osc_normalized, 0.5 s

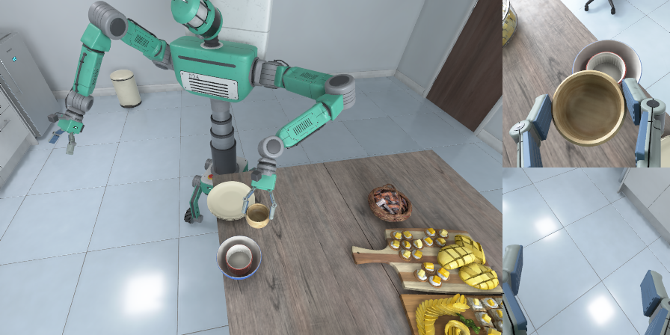R 623 -438 174, 71 -16 -68, -22 -97 0, 114. L 651 438 189, 73 8 -68, 10 -99 0, 75. Base. Camera 1124 575 860, -68 -24 -69, -34 94 2

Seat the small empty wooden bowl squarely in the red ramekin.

[0.000, 0.000, 0.000, 0.004, 0.000, 0.000, -0.96, 0.000, 0.000, 0.000, 0.004, 0.000, 0.000, -0.03, 0.005, -0.044, -0.069]
